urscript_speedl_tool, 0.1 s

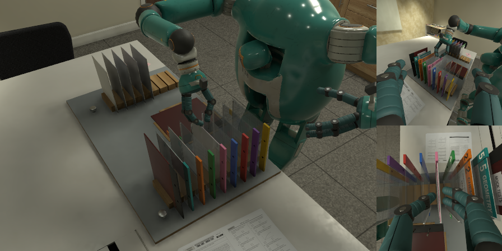R 39 691 792, 26 87 -42, -85 0 -52, 12, tips 0 -15 145, 12 14 147, -12 14 146. L 312 545 657, -87 27 40, 39 -9 91, 126, tips 0 75 145, 12 -74 147, -12 -74 147. Base. Camera 947, 0 67 74, 100 0 0

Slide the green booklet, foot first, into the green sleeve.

speedl(in_tool([-0.007, 0.006, -0.092, 0.00, 0.00, 0.00]), a=5) # right
rq_move(229) # right
set_thumb([0.000, 0.000, 0.000]) # right
set_index([0.000, 0.000, 0.000]) # right
set_middle([0.000, 0.000, 0.000]) # right
speedl(in_tool([0.000, 0.000, 0.000, 0.00, 0.00, 0.00]), a=5) # left
rq_move(0) # left
set_thumb([0.000, 0.000, 0.000]) # left
set_index([0.000, 0.000, 0.000]) # left
set_middle([0.000, 0.000, 0.000]) # left
set_base([0.000, 0.000, 0.00])
